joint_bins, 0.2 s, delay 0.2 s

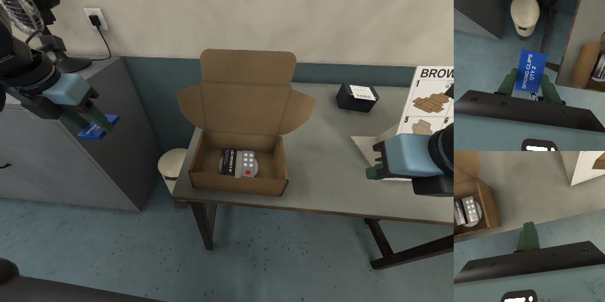R joints 102 50 -43 138 76 -116 72, 438 -237 965, 43 0 -90, 0 -100 0, 0. L joints 100 60 -36 118 82 -115 48, 479 344 982, 27 0 -96, 0 -100 0, 48. Torso joints 318. Base. Head 8 47. Camera 221 11 1219, 68 9 -73, 13 -99 0

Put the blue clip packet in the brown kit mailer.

127 128 128 128 128 129 127 0 157 112 84 131 129 141 158 88 128 128 128 128 128 128
